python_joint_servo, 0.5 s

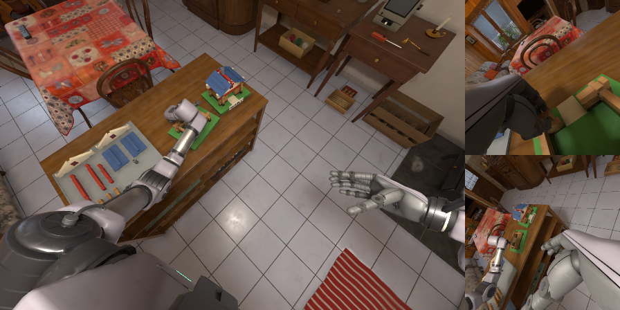R joints -35 128 120 12 36 167, 399 -174 428, -50 80 -33, 77 24 -59, 96, tips 15 -12 123, 26 105 124, 5 106 125, -16 106 122, -40 102 103. L joints 17 16 73 -25 -85 83, 494 511 91, 0 6 -100, -8 -99 -6, 8, tips 15 -34 124, 21 -57 126, 5 -58 125, -12 -42 56, -28 -39 51. Torso joints 770. Base. Head 30 69. Camera 209 28 838, 32 18 -93, 50 -87 0
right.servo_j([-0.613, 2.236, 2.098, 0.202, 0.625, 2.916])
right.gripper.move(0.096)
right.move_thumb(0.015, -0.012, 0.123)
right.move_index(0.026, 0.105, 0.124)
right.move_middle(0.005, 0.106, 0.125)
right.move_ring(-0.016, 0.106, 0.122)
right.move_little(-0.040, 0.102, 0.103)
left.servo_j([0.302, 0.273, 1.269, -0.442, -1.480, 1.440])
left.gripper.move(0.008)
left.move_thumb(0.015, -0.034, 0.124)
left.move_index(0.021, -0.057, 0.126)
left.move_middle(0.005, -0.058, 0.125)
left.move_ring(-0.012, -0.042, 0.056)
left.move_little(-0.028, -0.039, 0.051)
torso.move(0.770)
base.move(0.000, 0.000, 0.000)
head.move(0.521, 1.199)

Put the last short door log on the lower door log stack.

left.servo_j([0.317, 0.260, 1.226, -0.468, -1.485, 1.508])
left.gripper.move(0.000)
left.move_thumb(0.018, -0.062, 0.112)
left.move_index(0.020, -0.040, 0.118)
left.move_middle(0.005, -0.045, 0.118)
left.move_ring(-0.012, -0.044, 0.055)
left.move_little(-0.027, -0.039, 0.051)
